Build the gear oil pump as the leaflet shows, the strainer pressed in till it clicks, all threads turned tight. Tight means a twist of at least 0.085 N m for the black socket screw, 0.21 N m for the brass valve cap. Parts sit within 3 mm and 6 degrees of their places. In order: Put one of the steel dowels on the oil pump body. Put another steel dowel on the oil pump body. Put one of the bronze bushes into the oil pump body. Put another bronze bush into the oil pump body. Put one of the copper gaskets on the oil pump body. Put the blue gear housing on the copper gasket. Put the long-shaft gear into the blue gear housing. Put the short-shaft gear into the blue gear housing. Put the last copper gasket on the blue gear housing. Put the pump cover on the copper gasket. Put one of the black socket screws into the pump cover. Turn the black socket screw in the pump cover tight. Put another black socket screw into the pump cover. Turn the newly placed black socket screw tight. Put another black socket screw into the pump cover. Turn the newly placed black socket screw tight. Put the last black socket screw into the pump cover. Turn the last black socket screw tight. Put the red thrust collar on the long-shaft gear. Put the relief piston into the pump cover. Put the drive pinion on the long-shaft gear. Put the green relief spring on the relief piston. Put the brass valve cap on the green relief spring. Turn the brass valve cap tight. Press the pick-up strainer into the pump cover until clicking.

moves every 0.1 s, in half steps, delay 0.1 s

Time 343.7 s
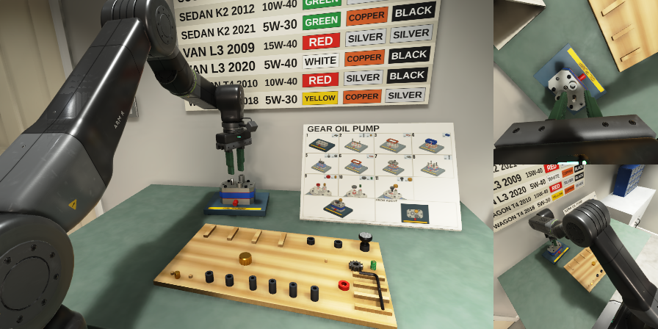C516 R492574467500600500431500427032e457476390

R551514401500488500500
R551512401498488500500
R551512401498488500500
R551512401500486500500
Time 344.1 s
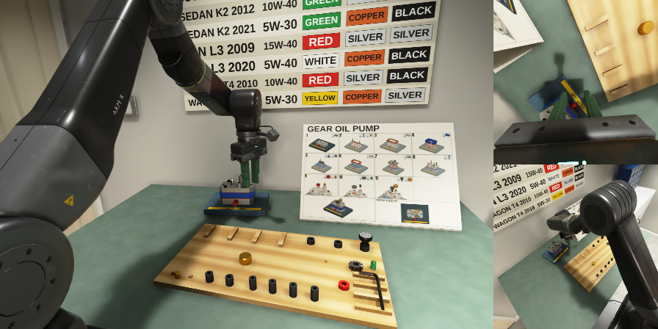C516 R504577445500600500438500421032e463467380

R551512401500486500500
R551512401500488500500
R551512401498488500500
R551512401498488500500
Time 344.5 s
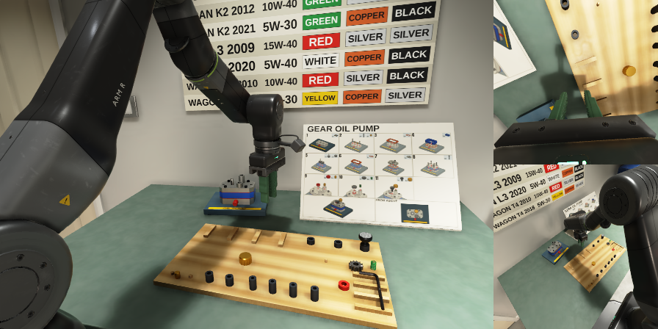C516 R515580424499600501446500416032e469461370

R550512403500488498500
R551512401500488498500
R551512401498488500500
R551512401498488500500
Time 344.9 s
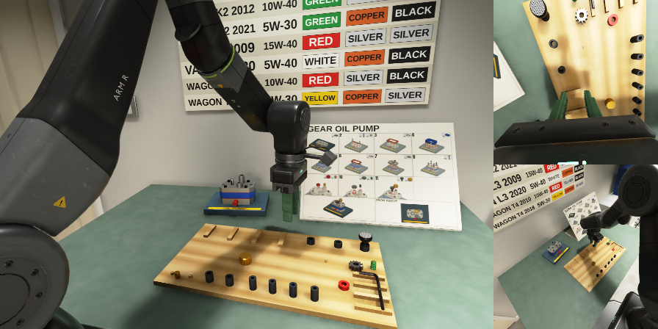C516 R526583403500600501455501411032e476458361

R550514403500488500500
R550514403500488500500
R548524405500488498500
R543536414498488498500
